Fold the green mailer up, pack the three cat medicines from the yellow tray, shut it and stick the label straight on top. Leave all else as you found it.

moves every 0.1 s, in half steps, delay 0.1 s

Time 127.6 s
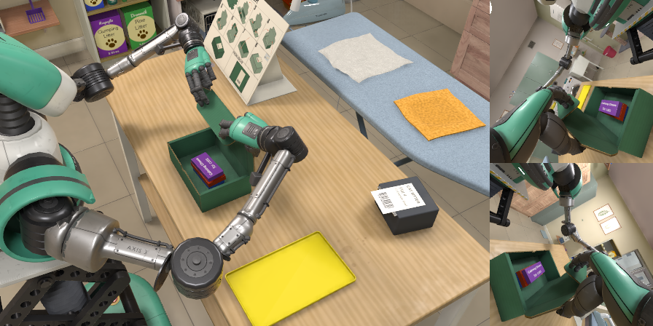C546 R492710474489583555422459547074t515502625i524591625m507591625r490540566l478540560e474692372 L467709522540582459507542591072t514496624i524410625m507408625r490459565l478461559e382713547

R479506492493546528500 L487508487481454524500
R473504500496542534500 L488506479473456522500
R468504506504538540500m499499500 L489506472465462521500
R476502508513526545500t506501500e479516465 L495506479456472516500e453534490
R487502504521516547500t506502500e481536479 L499506488451482509500
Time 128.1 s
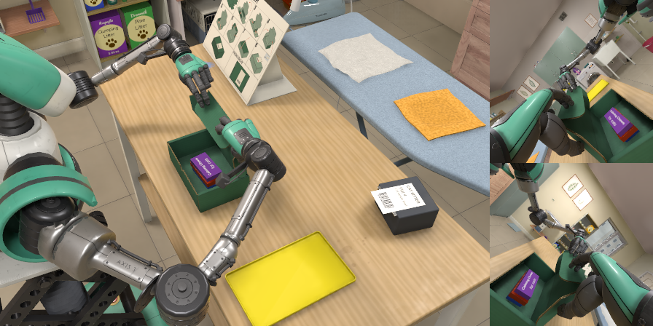C546 R486711474486581557456443570075t513501624i524591625m506591625r490540566l478540560e469694359 L464709517539580455469558576073t511497624i524410625m508409625r490459565l478461559e369720548

R496504504531508545500e480560495 L504508493447490503500
R497508505535504542500t505503500e475582505 L506512492446494496500
R497514510542500537500t504503500e470596521 L507518490448498487500
R497516510542498528500e466598532 L507522490454502484500
R498514508530498517500e474568525 L506516492470502487500
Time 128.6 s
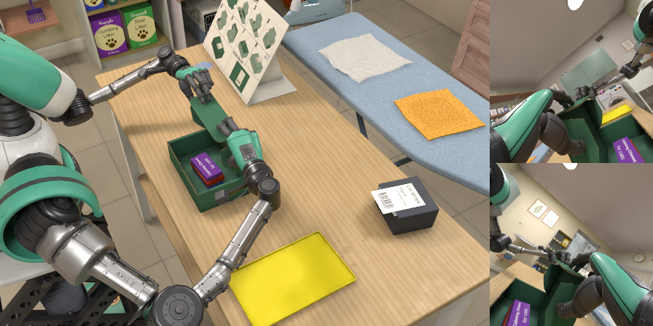C546 R484711475465553577483415551074t518502624i524591625m506591625r490540566l478540560e463708358 L465709515544553427469585543073t514497624i524410625m507409625r490459565l478461559e364731541

Rt501502501
Rt500502501 L505512494r500501499
Rt499502501
Rt498501500
R502508505499500502500
